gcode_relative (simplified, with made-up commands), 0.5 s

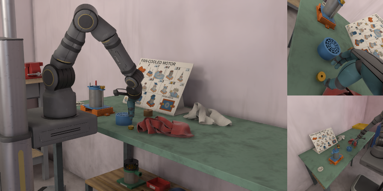R 368 -83 63, -1 0 -100, 67 74 -1, 38, tips 12 14 105, 20 65 106, 5 64 105. Base. Camera -620 -1223 463, 67 72 -20, 73 -68 1

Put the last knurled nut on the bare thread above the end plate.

G91 G1 X-0.3 Y0.0 Z-3.1 A0.1 B-0.1 C0.2 S38.1
